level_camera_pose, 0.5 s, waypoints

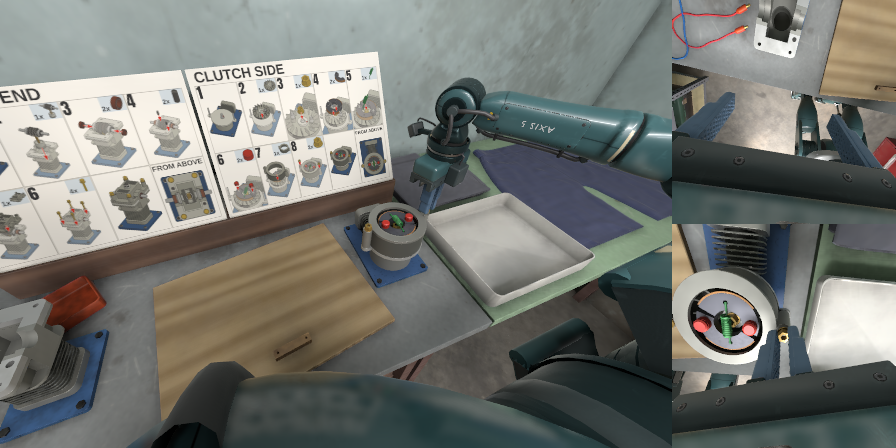R 195 360 423, 0 100 0, 77 0 64, 12. L -407 182 46, 0 100 0, 93 0 37, 110. Base. Camera 1310, 0 70 71, 100 0 0
R549590356500600500577500564012 L398546261500600500593500537110 B500500500

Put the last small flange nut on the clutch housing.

R549591356500600501589500545000
